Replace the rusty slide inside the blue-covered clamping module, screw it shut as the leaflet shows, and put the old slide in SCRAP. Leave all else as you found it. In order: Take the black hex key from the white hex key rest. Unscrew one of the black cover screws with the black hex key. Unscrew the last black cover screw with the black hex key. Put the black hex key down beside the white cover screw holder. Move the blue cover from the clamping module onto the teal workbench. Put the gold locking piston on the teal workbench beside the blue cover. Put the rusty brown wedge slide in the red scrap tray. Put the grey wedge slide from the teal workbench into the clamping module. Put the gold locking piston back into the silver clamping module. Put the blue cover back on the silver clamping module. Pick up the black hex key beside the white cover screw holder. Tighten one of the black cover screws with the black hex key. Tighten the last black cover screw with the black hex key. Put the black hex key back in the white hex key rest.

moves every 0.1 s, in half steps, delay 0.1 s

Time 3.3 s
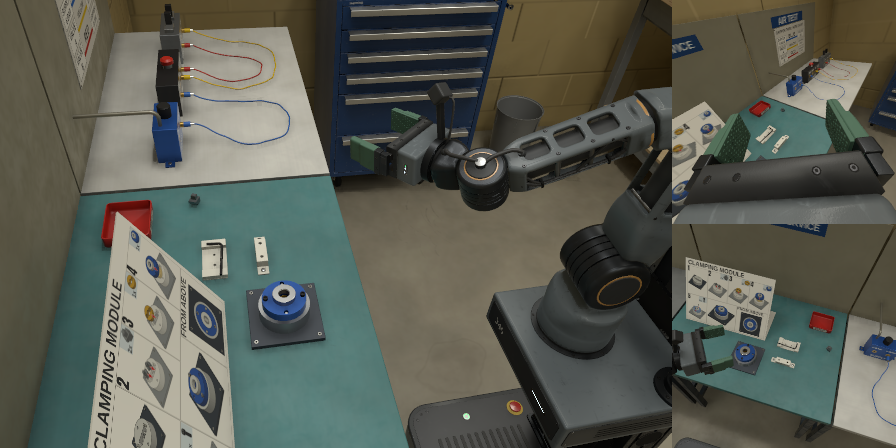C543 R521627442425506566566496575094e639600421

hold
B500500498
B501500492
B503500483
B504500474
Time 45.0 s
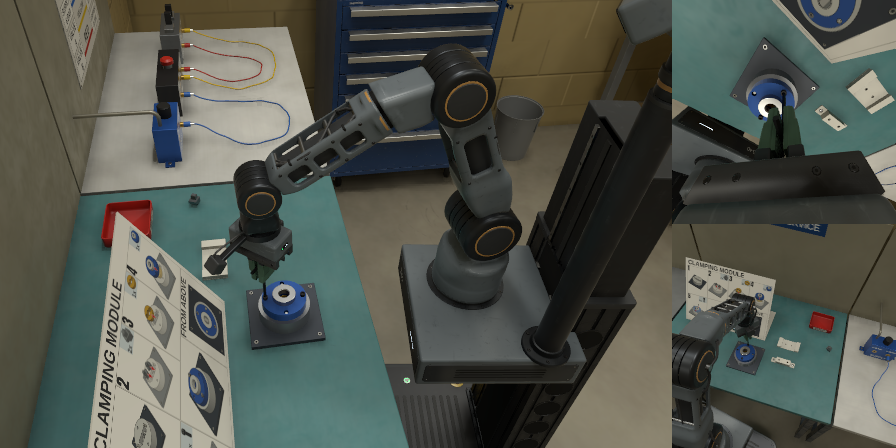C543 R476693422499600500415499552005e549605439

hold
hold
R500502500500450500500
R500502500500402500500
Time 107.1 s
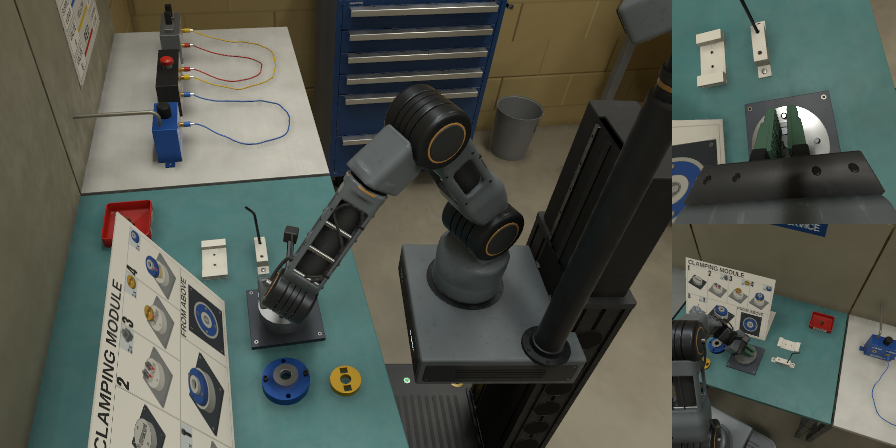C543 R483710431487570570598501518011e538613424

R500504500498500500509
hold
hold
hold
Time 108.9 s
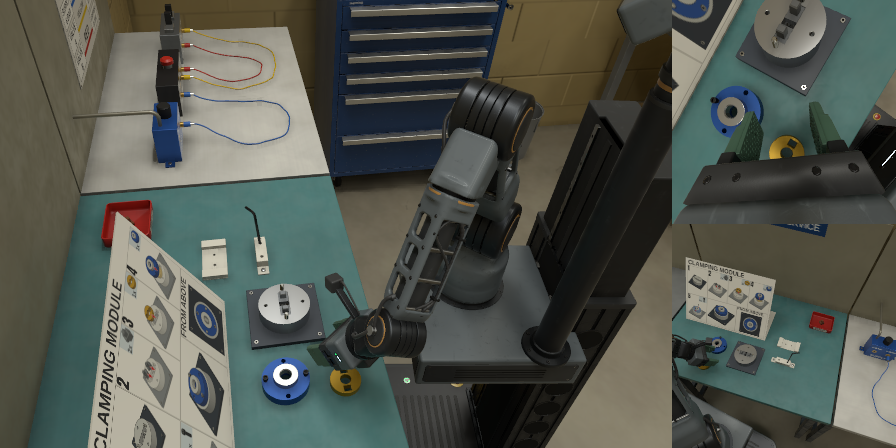C543 R506711396449576541563500578063e560606419

R518522473500484502500
R507516488
R502508496500498500500
hold
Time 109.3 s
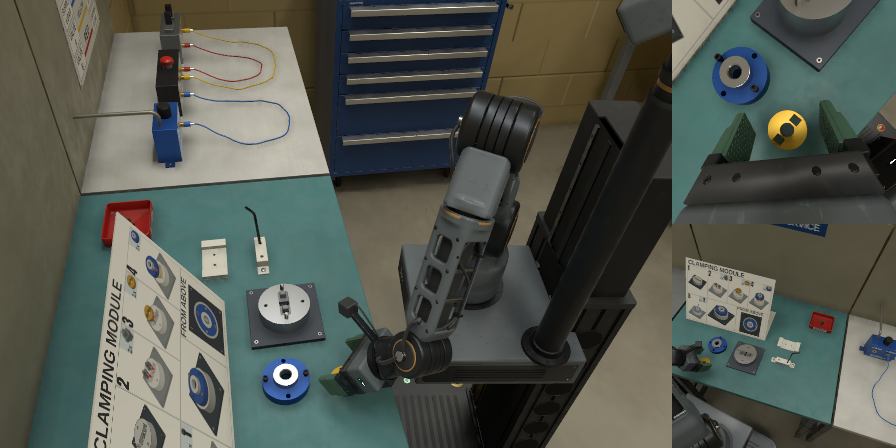C543 R511715389443575534551500586080e561608414

hold
hold
R500518500500500500488
R500534500
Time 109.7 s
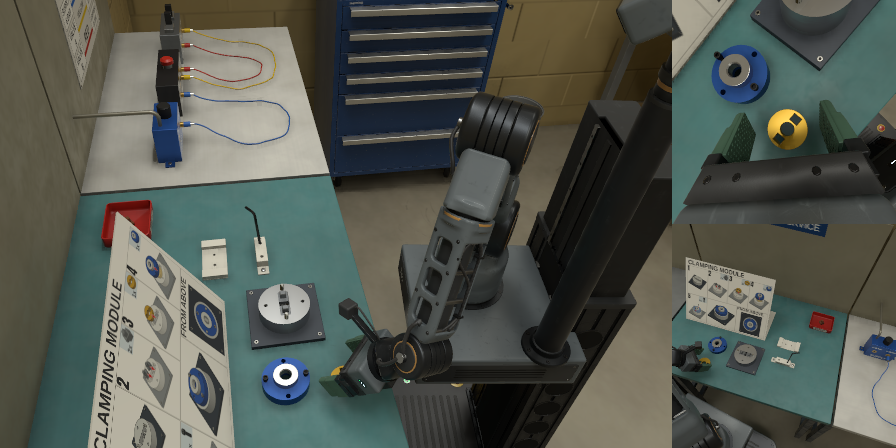C543 R511716389443574534551500586080e561608414

R498530498
R500518498
hold
hold
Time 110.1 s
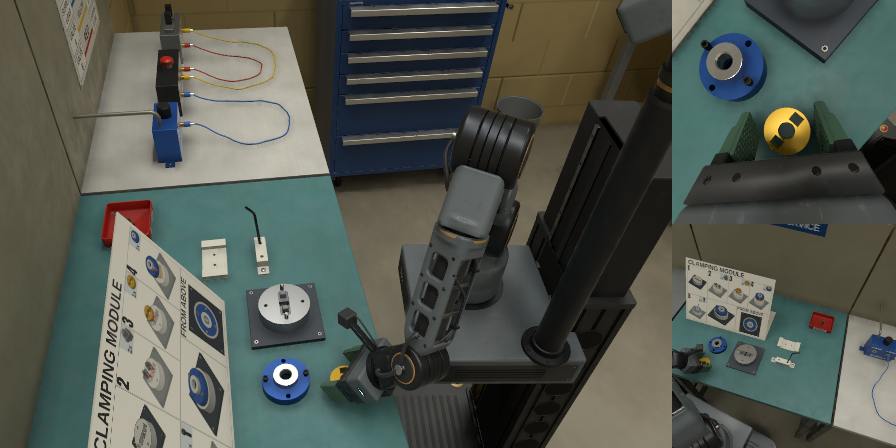C543 R511721389443574534551500586068e559611409

hold
R500500502500500500475
hold
hold
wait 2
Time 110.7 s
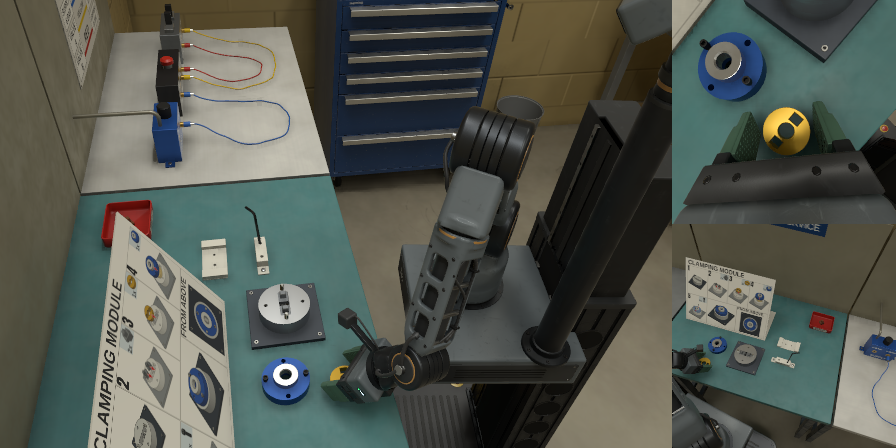C543 R511721389443574534551500586061e558611409

hold
hold
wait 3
R500480500
R496460506
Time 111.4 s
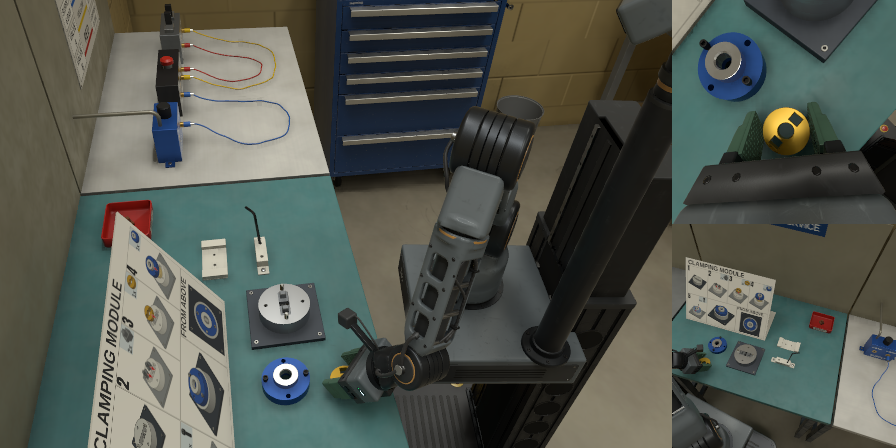C543 R511721389443574534551500586055e558611409

R472452534
R445454566
R430458585
R430464589500500500500
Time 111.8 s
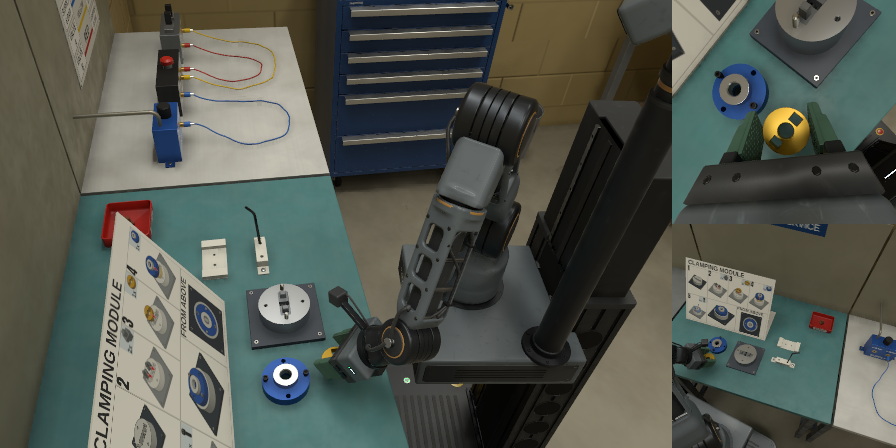C543 R505712396443575534551500586055e560606419

R430470589
R430472587500500500500
R439482576
R450492561
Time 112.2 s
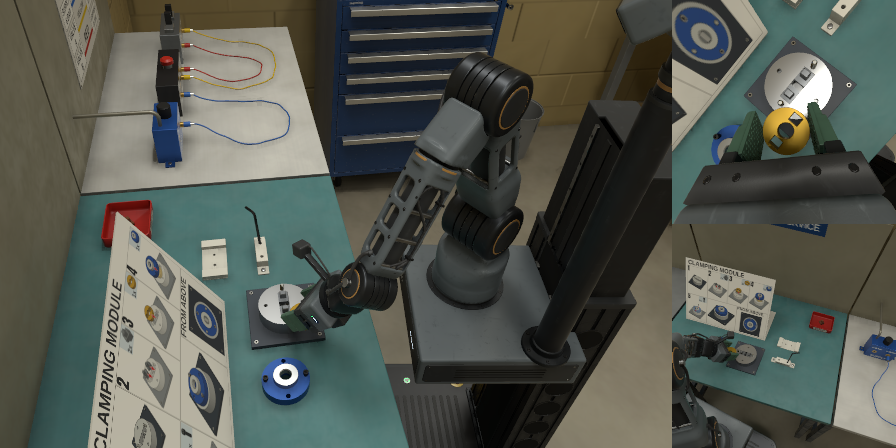C543 R490705415443575534551500586055e559602432

R465502542
R480508525
R491508511
R496506504
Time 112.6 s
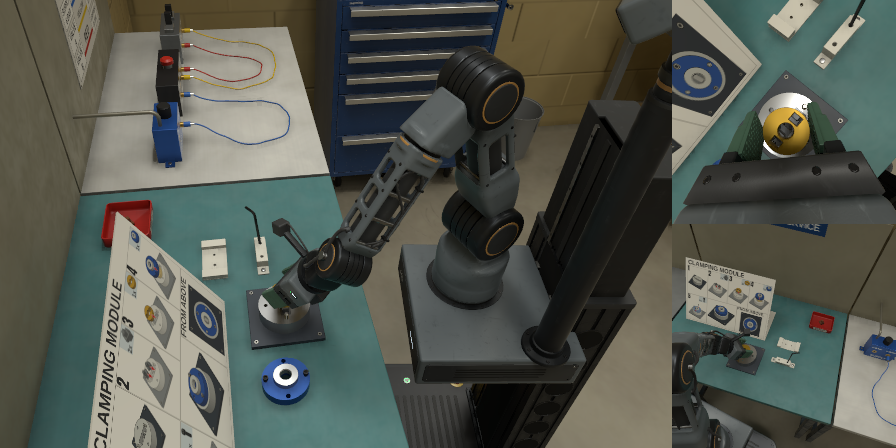C543 R482705425443575534551500586055e557603434

hold
hold
hold
R500508500
R500514500
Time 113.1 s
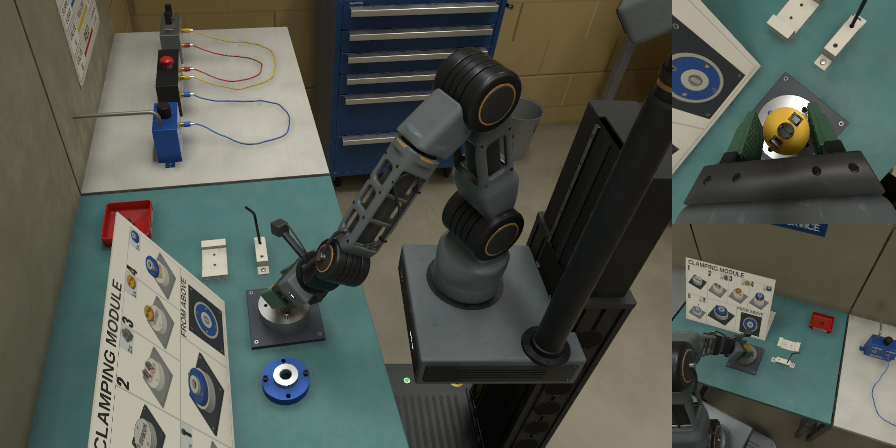C543 R481706425443575534551500586055e556603434

R502516500
R502514500
R500512500
R500510500
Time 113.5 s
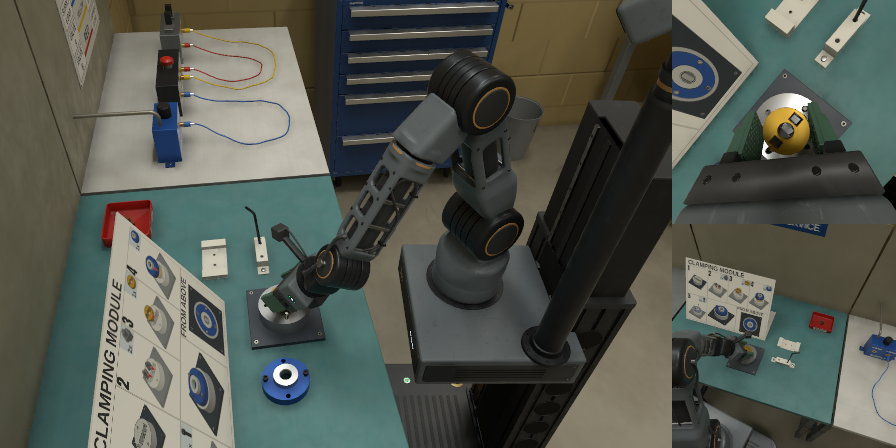C543 R482709425443575534551500586055e554604433

R500508500
R500508500
hold
R500502500
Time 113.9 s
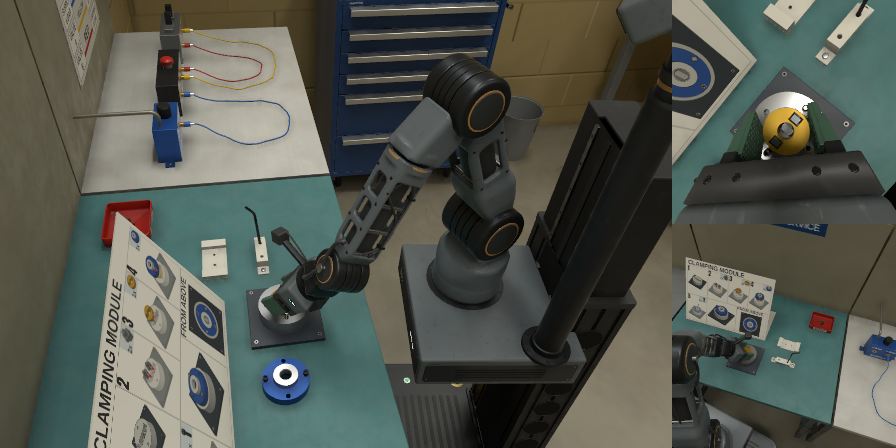C543 R481711425443575534551500586055e552605432

hold
hold
R500502500500500500515
R500502500500500500511
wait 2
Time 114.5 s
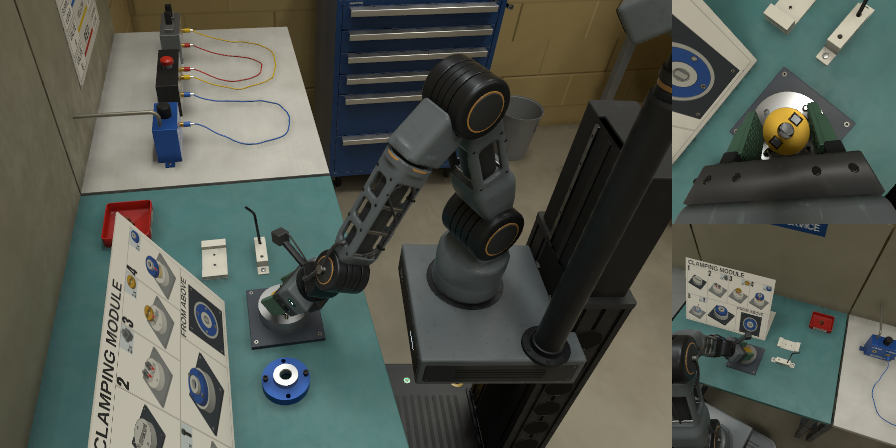C543 R481711425442574534551500586055e552605432

hold
hold
hold
hold
R498484500
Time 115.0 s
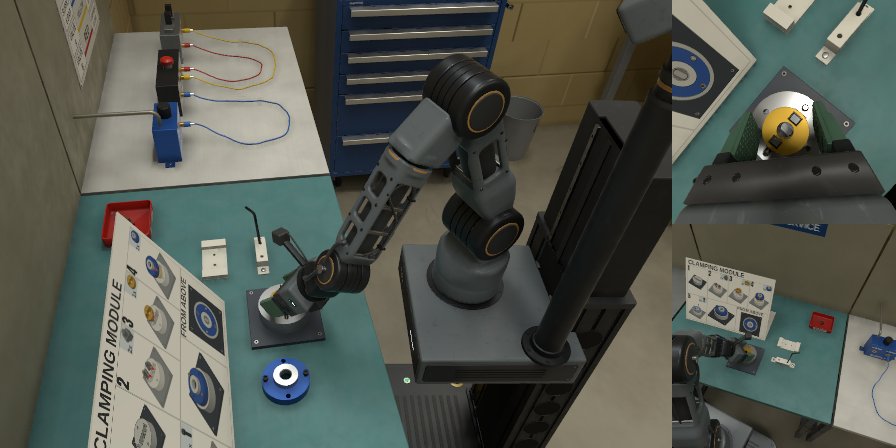C543 R482711425442574534551500586065e552605432

R499470492500500500503
R503474450500502500500
R509490404500504500500
R508504380500504500500
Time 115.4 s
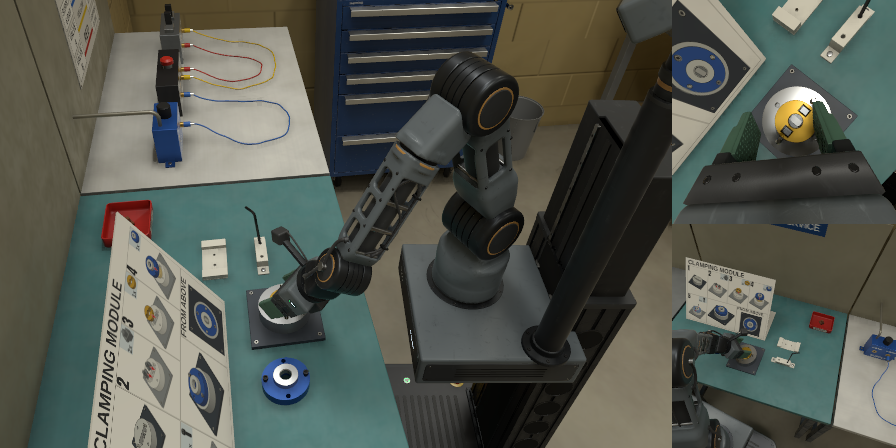C543 R482707418443574534552500586066e555604432

R510510382500504500500
R509514398
R506514418500502500500
R504512444
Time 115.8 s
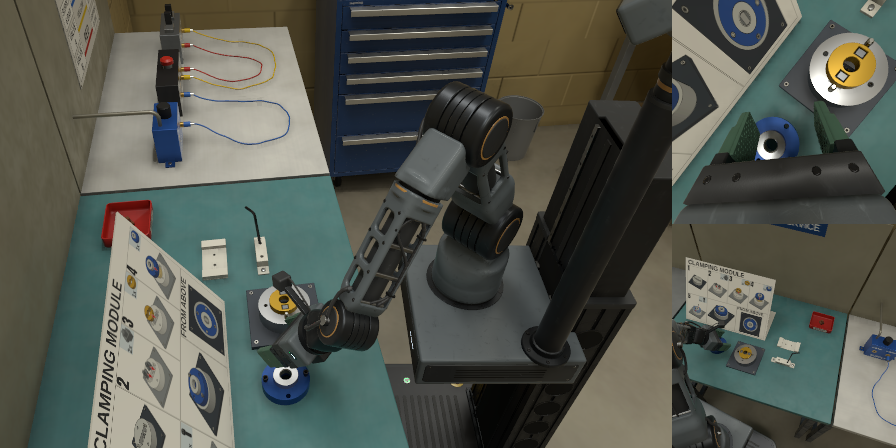C543 R484709395444574536554500584068e551608419

R502508464
R501506482
R500504494
R500502498
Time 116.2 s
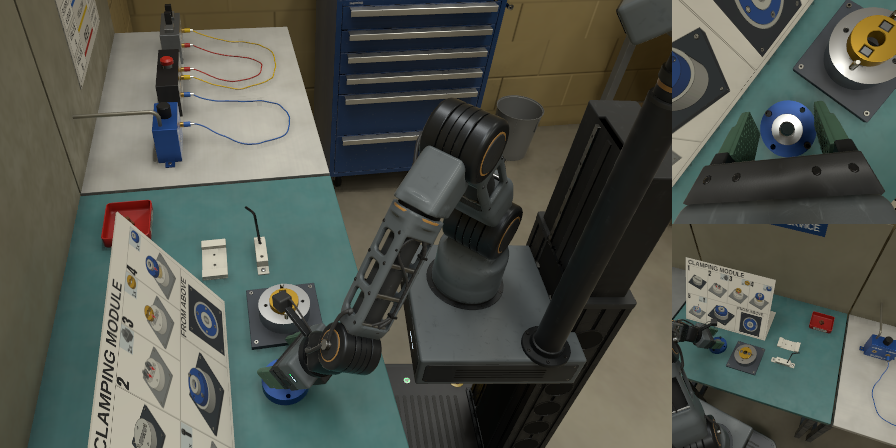C543 R485710388444574536554500584068e550611414

hold
hold
R500500500500502500500
hold
hold
